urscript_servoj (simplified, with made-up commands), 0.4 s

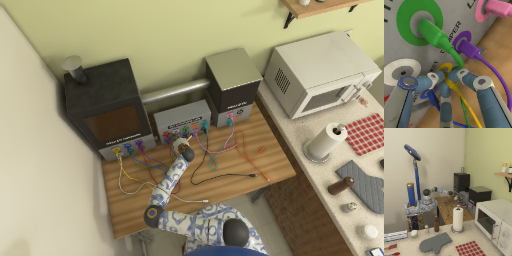R joints -65 97 -82 114 -39 -60 -64, 651 69 59, 73 2 -69, -69 -2 -73, 9, tips 0 -15 146, 12 3 146, -10 1 145. Torso joints 588. Base. Camera 9 180 1335, 47 -15 -87, -32 -95 -1
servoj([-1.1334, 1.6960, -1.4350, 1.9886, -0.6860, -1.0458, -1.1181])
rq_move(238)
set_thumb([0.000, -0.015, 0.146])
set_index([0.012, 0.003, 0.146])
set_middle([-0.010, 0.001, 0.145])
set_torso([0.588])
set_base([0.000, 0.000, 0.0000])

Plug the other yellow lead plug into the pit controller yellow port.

servoj([-1.1316, 1.6997, -1.4316, 1.9875, -0.6759, -1.0466, -1.1229])
rq_move(211)
set_thumb([0.000, -0.019, 0.146])
set_index([0.018, 0.012, 0.147])
set_middle([-0.018, 0.011, 0.147])
set_base([0.000, 0.000, 0.0001])
